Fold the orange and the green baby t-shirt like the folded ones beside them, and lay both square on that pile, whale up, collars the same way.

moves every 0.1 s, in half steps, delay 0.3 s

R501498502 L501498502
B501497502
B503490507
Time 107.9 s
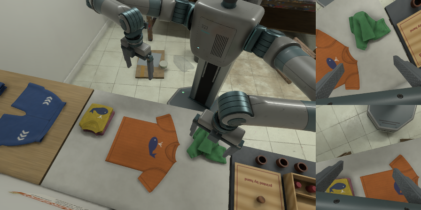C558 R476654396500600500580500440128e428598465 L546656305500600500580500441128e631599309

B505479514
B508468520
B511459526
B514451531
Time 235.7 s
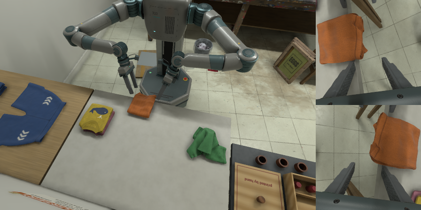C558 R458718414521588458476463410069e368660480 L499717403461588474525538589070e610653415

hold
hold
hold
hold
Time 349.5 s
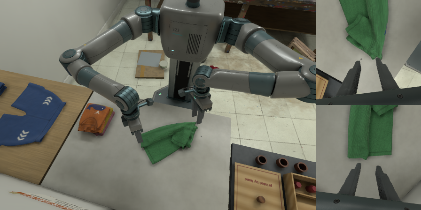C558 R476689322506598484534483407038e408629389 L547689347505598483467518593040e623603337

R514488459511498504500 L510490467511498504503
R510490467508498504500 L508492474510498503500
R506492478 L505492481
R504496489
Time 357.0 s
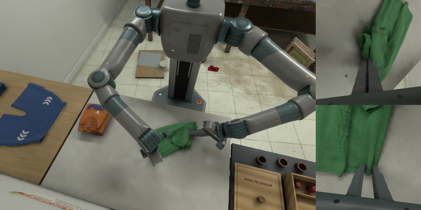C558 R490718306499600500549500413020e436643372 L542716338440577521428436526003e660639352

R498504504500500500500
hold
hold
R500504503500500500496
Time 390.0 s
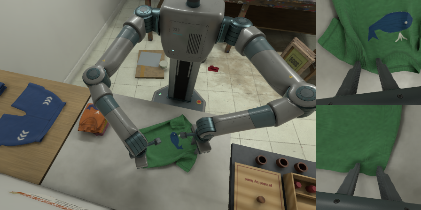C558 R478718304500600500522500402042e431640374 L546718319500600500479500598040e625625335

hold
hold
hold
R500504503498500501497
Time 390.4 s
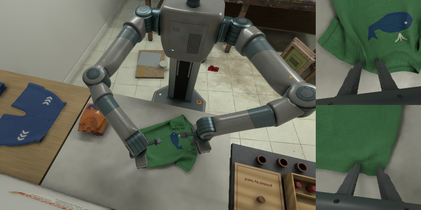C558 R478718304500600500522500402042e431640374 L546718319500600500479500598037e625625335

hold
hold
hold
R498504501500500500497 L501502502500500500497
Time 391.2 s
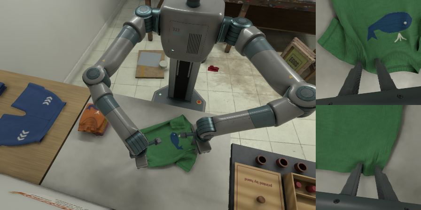C558 R478718304500600500522500402033e431640374 L546718319500600500479500598034e626625335

R498504501500502500497
R500504503500500500497
L501504502500500500500
R498504504500500500497 L501504502500500500496
hold
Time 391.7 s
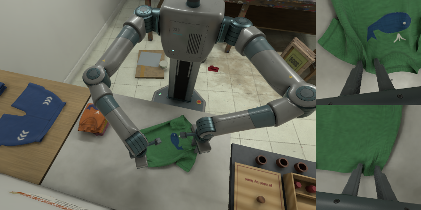C558 R478718303500600500521500402028e431640374 L546718319500600500479500598029e625625335

hold
R498504501500500500497 L501504502500500500496
hold
R498504501500500500495 L501504502500500500496
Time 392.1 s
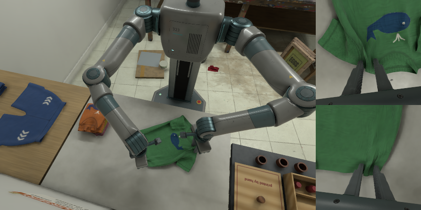C558 R478718304500600500522500402025e431640374 L546718319500600500479500598026e625625335

hold
R500504503500500500496 L500504503500500500495
hold
R500504503500500500496 L500504503500500500495
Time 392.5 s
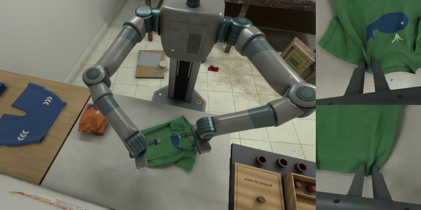C558 R478718304500600500522500402018e431640374 L546718319500600500479500598019e626625335

hold
R498504501500500500494 L501504502500500500495
R498504501500500500494 L501504502500500500495
hold
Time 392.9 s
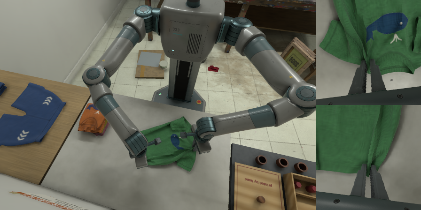C558 R478718304500600500522500402011e431640374 L546718319500600500478500598010e626625335

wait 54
R500500503 L502500503
R500498503 L502498503
R498492504 L502492503499500498500
R498486504 L501486504
R499476506497500500500 L502478506
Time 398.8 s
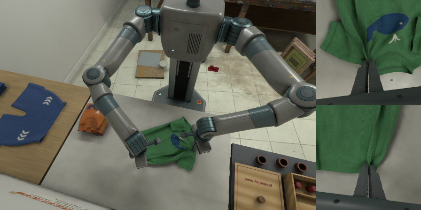C558 R478718304500600500522500402004e431640374 L546718319499600500478500598004e626625335

R499470506 L500470507
R499464506 L502464506497500500500
R499460506497500500500 L501458504
R501454504 L501454504496500498500e500466503
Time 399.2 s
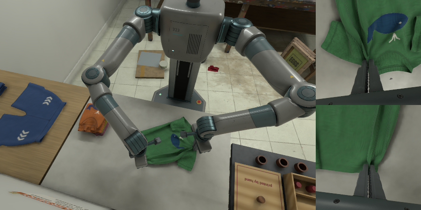C558 R478716304500600499522499402004e430638375 L546716319500600499479501598004e626623335

R501448504496500498500 L501448504
R500442503496500498500 L501442504496500498500
R500438503494500499500 L501438504494500499500
R501434502494500499500 L502436503493500498500
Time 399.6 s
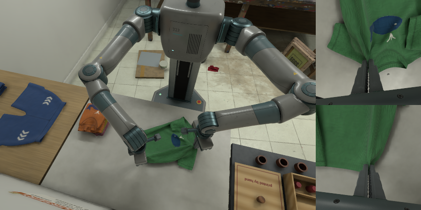C558 R478709304500600498522498402004e428635375 L547709320500600498478502598004e627617336

R503432500492500499500 L503432500492500499500
R502428499490500497500 L503428500490498497500
R503424498488500497500 L503424500489498496500
R504424499488498497500 L504424502488498497500
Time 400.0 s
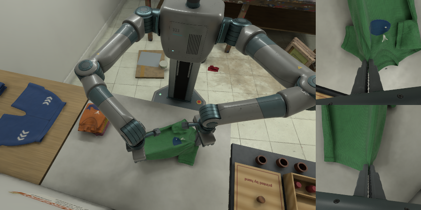C558 R478698304501600495522494403004e426629376 L547698320501600494479506598004e628611337

R506422498488498497500 L506424501488498497500
R505424496488498497500e493460508 L506424498488498497500e501452512
R506424495488498497500 L506424498488500497500e497450512
R505428496489498498500 L504428499489500496500
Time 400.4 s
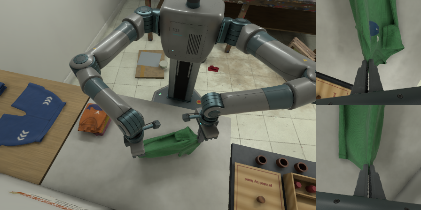C558 R479685304503599487522487403004e423623378 L547685320503599487478513597004e629603339

R506432495490500497500 L504432499489500496500
R507434492490500497500 L505434496490498497500
R507434490489500496500 L507434492490498497500
R506434488489498498500 L507434490489498498500
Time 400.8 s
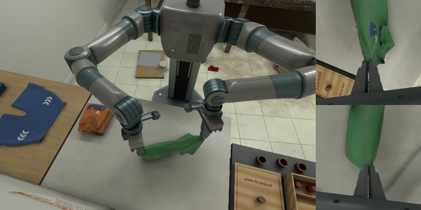C558 R480674303504598481523480405004e421617380 L548674319504598481478519596004e629596341

R508436487489498498500 L508436487489498498500
R508436484490498497500 L508438487490500497500
R508440481490500497500 L508438484489500496500e495468514
R507442480490500497500 L505442484490500497500e495468514
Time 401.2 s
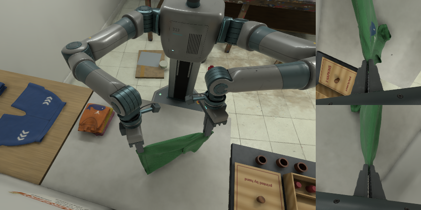C558 R481662301506597475523474406004e421612381 L549662318506597475477526594004e629590343

R505448481490500497500 L505446484490498497500
R505452484490498497500 L506452485492498499500
R506458485492498499500 L506458485493498498500
R505466486 L506466488493500498500
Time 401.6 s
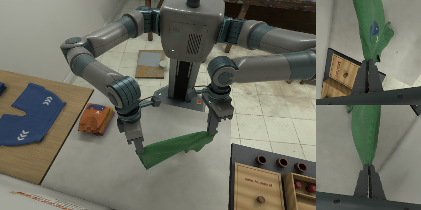C558 R482652297507595470523469408004e423607381 L550652315507595469477532592004e630584346

R504472489494500499500 L506472491
R504480492 L502478493494500499500
R502484496 L502484496
R502490499497500500500
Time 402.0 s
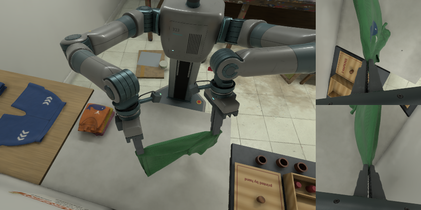C558 R483644294509593465523464410004e425603380 L552644312509593465477536590004e630580348

hold
hold
hold
hold
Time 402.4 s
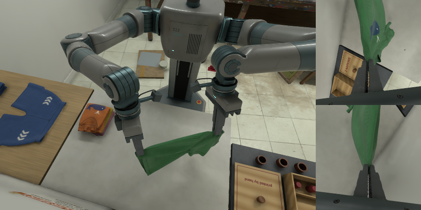C558 R484642293509593463523462410004e425603380 L552642311509593463477538590004e630580348

hold
hold
hold
hold
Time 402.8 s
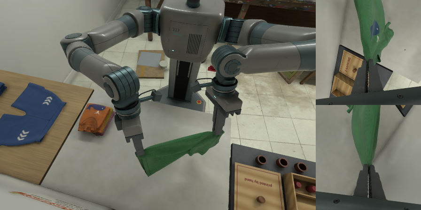C558 R484642292509593463523462410004e425603380 L552642310509593463477538590004e630580348

hold
hold
hold
hold
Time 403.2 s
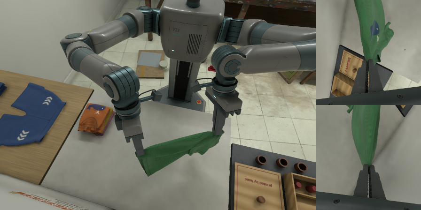C558 R484642292509593463523462410004e425603380 L552642311509593463477538590004e630580348

hold
R502498499 L500498497
R502498493 L501498492
R503500485497500500500 L504500482497500500500
R504502479496502498500 L506502475496502498500
R504502472494502499500 L507502467494502499500
R506502465494502499500 L507502460493502498500
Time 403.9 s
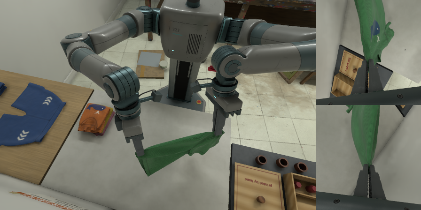C558 R484642292509592463523462410004e426603380 L552642309509593463477538590004e630580348

R507502457492502499500 L510502450492502499500
R510504450490504497500 L512504443490504497500
R510506444490504497500 L513504435490504497500
R512506440490504497500 L514506432490504497500e497514492
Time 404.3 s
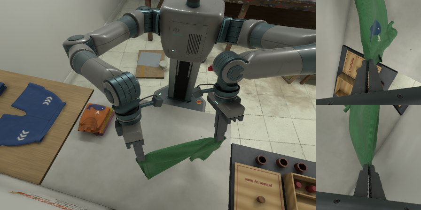C558 R485642286509591460522459411004e429604377 L553642303510591460478541589004e630582347

R511506439489504498500 L513504428489504498500
R510504437489504498500 L516504428489504498500
R511504439489504498500 L514504429489504498500
R511504439489504498500 L514504429489504498500
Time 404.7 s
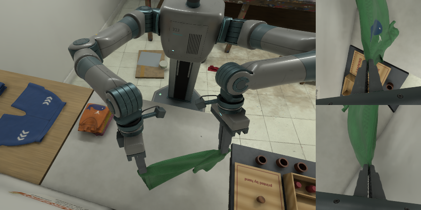C558 R487644275510589456519455413004e435606374 L556644291510589456481545587004e630584346

R512504440489504498500 L512504430489504498500
R510504444489504498500 L512504436489504498500
R510504450489504498500 L509504443489504498500
R506502458490504497500 L508502451
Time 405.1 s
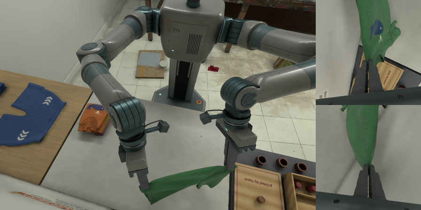C558 R489645265510587451517450415004e441607371 L558645280510586451483550585004e630587345

R506500465492502499500 L507500460493502498500
R504500472494502499500 L506500468493502498500
R503500480494502499500 L505500476
R500500487 L502500483
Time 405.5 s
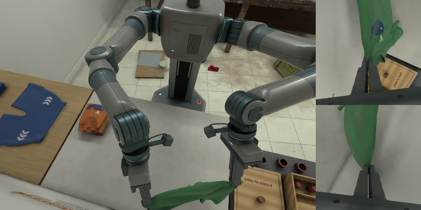C558 R491646255510583445514445418004e450609367 L560646267509583446486555582004e629590343

R501498494 L501498492
hold
hold
L498496504498500501500
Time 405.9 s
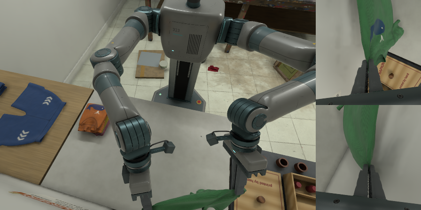C558 R492647251509582443513443419004e453609366 L561647263510582444487557581004e629591343

hold
hold
hold
L500498503
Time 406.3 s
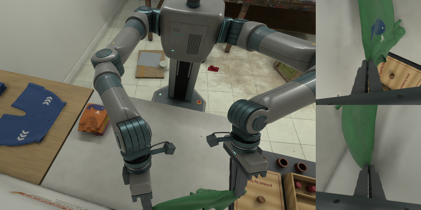C558 R492647250509582443513442419004e453609366 L561647262509582443487557581004e629591343

R496498505
hold
R498498507
hold
hold
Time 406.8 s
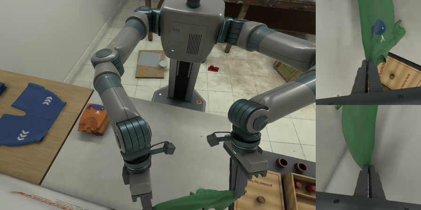C558 R492646250509582443513442419004e453609366 L561647262509582443486558581004e629591343

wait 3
R496502511 L496502511
R493506520 L491508522e494496499
R488516537500498500500 L487516540
R482522552 L481522555500498500500
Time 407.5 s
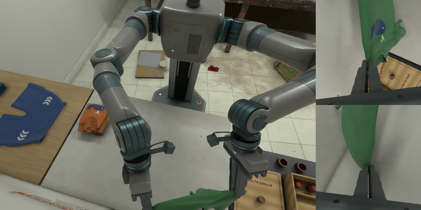C558 R492647251509582443513442419004e452609367 L561647263509582443486558581004e629591343

R477532565500496500500 L476530571500496500500
R474536575 L475534582
R472538582502496499500 L472536589500496500500
R470536583502496499500 L470536593502496499500
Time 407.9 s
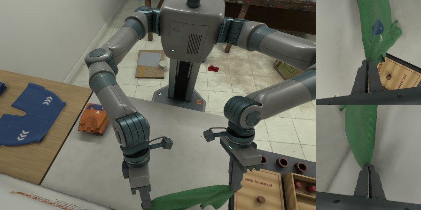C558 R490650257509582443514442420004e441612370 L559650269509582443486558580004e630590343

R473536583502494499500 L469536594502494499500
R472538582500494500500 L469538594
R472542579500494500500 L471542590500494500500e466502488
R474546578 L473546586
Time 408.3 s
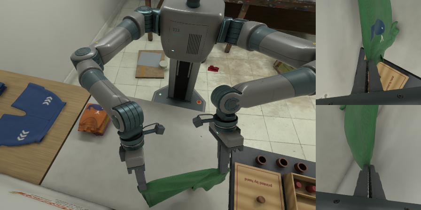C558 R485657270511582443516442420004e425616377 L554657284511582443484558580004e628591343

R476552574502496499500 L474550585500494500500
R477554573503494500500 L473556583
R476558571 L475558582503496500500
R476560571 L475560579
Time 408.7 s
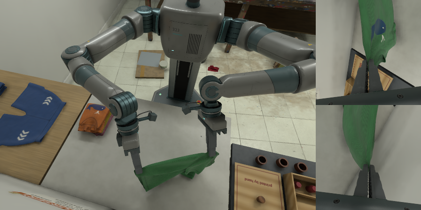C558 R480664284512581443518442421004e413621386 L549664300513581443482558579004e622592341

R477560573500498500500 L475558577500496500500e443526481
R479560571500496500500 L475560577e435528481
R478560570 L475560577e434530482
R478562570 L477562575502498499500
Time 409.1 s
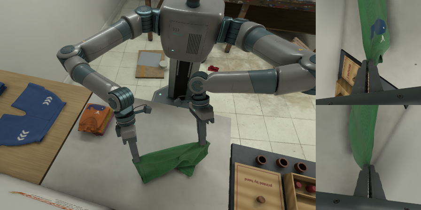C558 R476675296514582444520442421004e404627394 L544675314514582444480558579004e614596337

R478562570 L477562573
R478562570e463532551 L477564573
R478562570502498499500e464530552 L479564574
R479562571e467532553 L479562574
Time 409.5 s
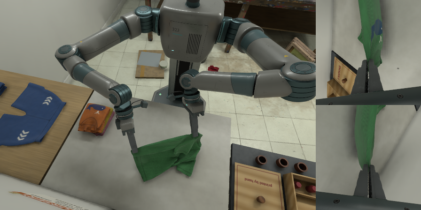C558 R472686308515582444521442421004e396633402 L540686327515581444479558579004e601602334

R479564571e468536554 L479562571
R479560571e470534556 L479562571
R479560571e472530556 L477562573e418552505
R479560571 L479560571501500502500e410532513
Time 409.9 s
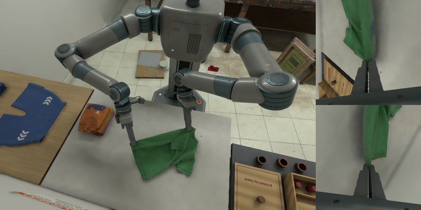C558 R467697321515582444522442421004e390639412 L536697340515582444479558579004e587611333

R481554565 L481554565e415526517
R482546556 L485546557e431528515
R488536544 L488536544
R495524529 L493524530
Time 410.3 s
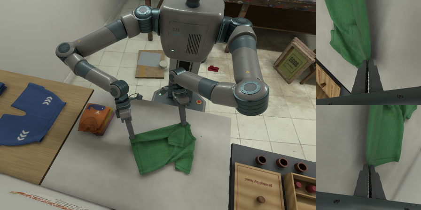C558 R463708333515582444522442421004e385644422 L531708352515582444479558579004e572618334

R498512517
L500504507
hold
hold
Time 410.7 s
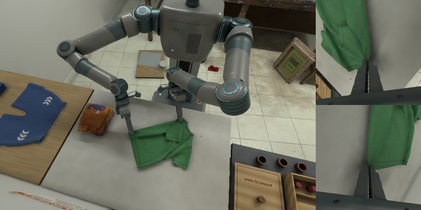C558 R461715340516582445522442421004e383647427 L529715359515582444479558579004e565623336

hold
R503498500
R504498499 L504500499
R506498498
R504498499
hold
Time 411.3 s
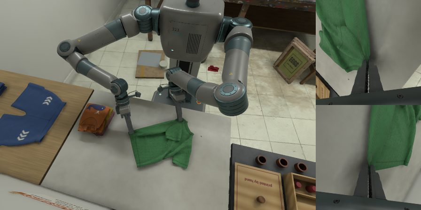C558 R461715340515582445522443421004e383647428 L529715359515582445479557579004e565623336

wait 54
R501498502498500501504 L501498502500498500504
hold
R501498502500500500505 L501498502500500500506
hold
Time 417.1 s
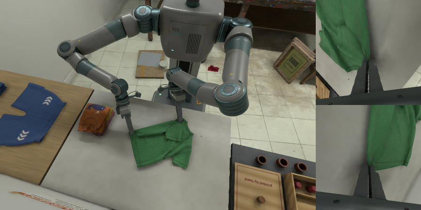C558 R461715340515582445522443421004e384647427 L529715359515582445479557579004e565623336

R503496500500500500505 L504498502498500501505
hold
R502496503500500500506 L502498503500500500506
R502496503
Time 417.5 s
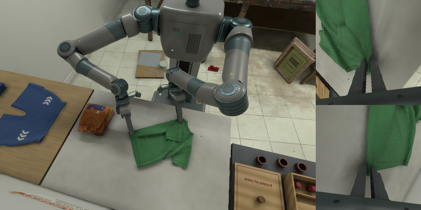C558 R461715340515582445522442421016e384647427 L529715359515582445478557579016e565623336

R501494504 L501494504
R499486508 L499486508
R498476514498500501504 L497476515500500500504e482470509
R497462522 L495464524e476454511
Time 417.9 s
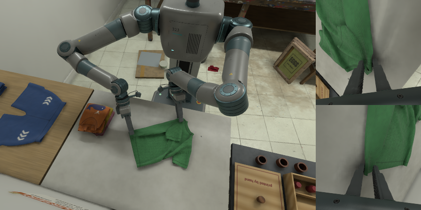C558 R461715340516582445522442421022e383647427 L529715359515582445478557579022e565623336

R496454528 L495454529e469438516
R495450526503500500500 L497450525e478446517
R497454520504500499504 L499454518503502500504e496452511
R501458504510500500500 L501460504508510501500
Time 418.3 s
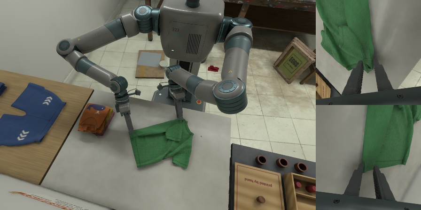C558 R460710343515581444522442422026e382644430 L528711362515582445478557579026e561616338

R504462492514498499500 L501462492514516502500
R509464478519498498500 L501464479517520502500
R509466468519498498504 L501466469520520503504
R509466463522498499500 L500468460520520503500
